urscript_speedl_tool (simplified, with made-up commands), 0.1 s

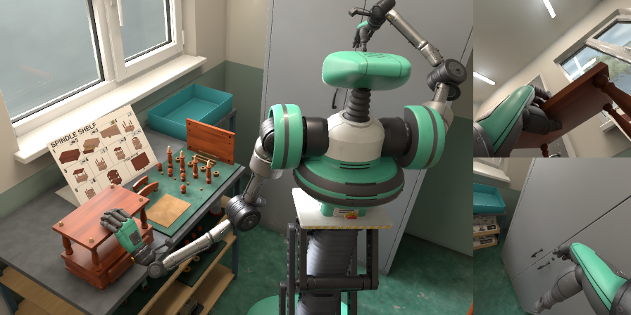R 510 541 1569, 0 100 0, -4 0 100, 96, tips 15 -12 123, 21 106 124, 4 106 125, -13 107 122, -28 104 102. L -377 903 951, -85 -2 52, -4 100 -2, 16, tips 16 -27 127, 28 -58 124, 4 -58 124, -13 -58 121, -27 -57 108. Base. Camera 1112, 2 57 82, 100 -3 0

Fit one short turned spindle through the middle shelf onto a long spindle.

right: speedl(in_tool([0.000, 0.000, 0.000, 0.00, 0.00, 0.00]), a=5)
right: rq_move(0)
right: set_thumb([0.000, 0.000, 0.000])
right: set_index([0.000, 0.000, 0.000])
right: set_middle([0.000, 0.000, 0.000])
right: set_ring([0.000, 0.000, 0.000])
right: set_little([0.000, 0.000, 0.000])
left: speedl(in_tool([0.003, -0.001, -0.106, 0.00, 0.00, 0.00]), a=5)
left: rq_move(159)
left: set_thumb([0.000, 0.023, -0.004])
left: set_index([-0.030, -0.073, 0.000])
left: set_middle([0.000, -0.054, 0.000])
left: set_ring([0.000, -0.046, -0.001])
left: set_little([-0.019, -0.076, 0.000])
set_base([0.000, 0.000, 0.00])
